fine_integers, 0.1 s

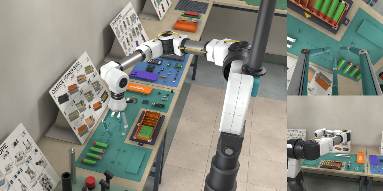R 516 -41 51, -1 0 -100, 1 100 0, 37, tips 0 -25 200, 22 13 200, -22 12 199. Base. Camera 65 1356 1227, 20 -81 -55, -96 -27 6
51583,-4137,5083,-190,-31326,11,3707,0,-2474,19961,2155,1286,19979,-2168,1241,19941,0,0,0

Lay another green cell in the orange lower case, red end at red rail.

55578,427,5062,-112,-31443,-47,3731,0,-2521,19893,2163,1292,19974,-2177,1226,19905,-24,-12,1
